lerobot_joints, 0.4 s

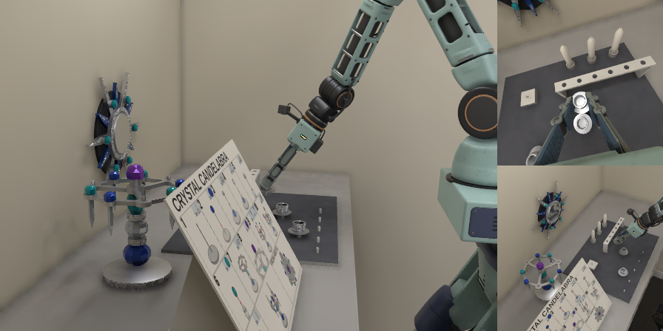R joints 33 27 0 128 105 18 -133, 503 -198 901, 57 0 -82, 0 -100 0, 28. Torso joints 353. Base. Camera 338 1184 1268, 15 -96 -23, -99 -16 2
{"j1.pos": 32.6, "j2.pos": 26.6, "j3.pos": 0.3, "j4.pos": 128.2, "j5.pos": 105.1, "j6.pos": 18.4, "j7.pos": -133.3, "grip.pos": 20, "t1.pos": 353.0, "forward.pos": 0.0, "left.pos": 0.0, "turn_left.pos": 0.0}

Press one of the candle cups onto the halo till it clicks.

{"j1.pos": 29.9, "j2.pos": 15.1, "j3.pos": -2.5, "j4.pos": 126.3, "j5.pos": 66.3, "j6.pos": 20.2, "j7.pos": -92.1, "grip.pos": 13, "t1.pos": 353.0, "forward.pos": 0.0, "left.pos": 0.1, "turn_left.pos": 0.0}
